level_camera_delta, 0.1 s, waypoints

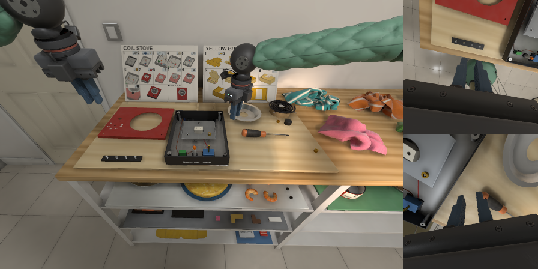R 133 362 533, 0 100 0, 67 0 74, 21. L -290 212 387, 0 99 14, 100 0 -2, 15. Base. Camera 476, 0 66 75, 100 0 0

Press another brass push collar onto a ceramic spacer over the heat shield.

R611500539500571499503 L499501500 B500500500
